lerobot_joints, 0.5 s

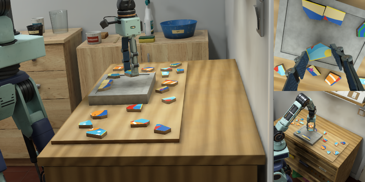R joints -8 40 29 104 -27 43 -10, 449 252 108, -1 1 -100, -88 47 1, 59. Torso joints 414. Base. Camera 1460 -954 491, -61 74 -29, 78 62 -7
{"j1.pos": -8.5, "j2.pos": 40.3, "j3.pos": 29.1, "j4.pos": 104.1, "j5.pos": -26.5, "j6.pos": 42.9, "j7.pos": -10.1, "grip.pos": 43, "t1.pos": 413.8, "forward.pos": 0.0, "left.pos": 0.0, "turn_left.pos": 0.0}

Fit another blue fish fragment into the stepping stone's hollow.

{"j1.pos": -7.7, "j2.pos": 44.0, "j3.pos": 20.5, "j4.pos": 96.5, "j5.pos": -20.8, "j6.pos": 43.5, "j7.pos": 7.2, "grip.pos": 36, "t1.pos": 414.4, "forward.pos": 0.0, "left.pos": 0.0, "turn_left.pos": 0.0}
